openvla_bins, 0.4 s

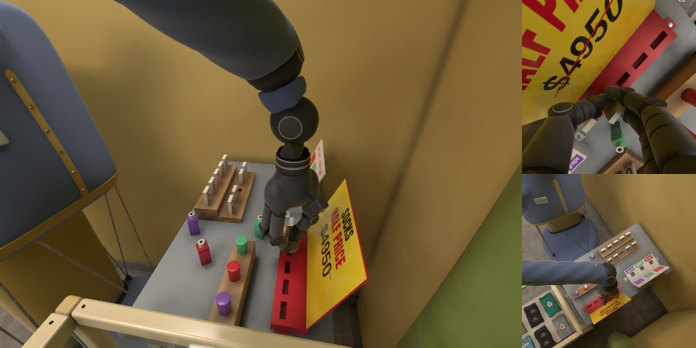R 63 142 510, 4 86 50, -89 26 -37, 0, tips 0 -7 174, 15 2 174, -15 14 179. Camera 1308, -2 -84 -54

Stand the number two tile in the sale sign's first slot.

126 130 128 127 129 129 0 128 128 128 128 128 128 128 128 128
